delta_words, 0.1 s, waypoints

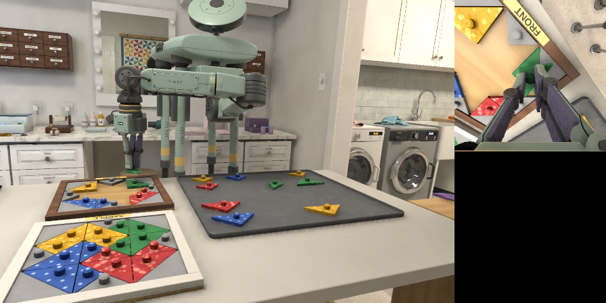R -278 215 879, 0 100 1, 39 -1 92, 12. Base. Camera 293, 1 19 98, 100 -4 0

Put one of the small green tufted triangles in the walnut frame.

R left 32 down 15 near 12 cw 10 close 12 B500500500
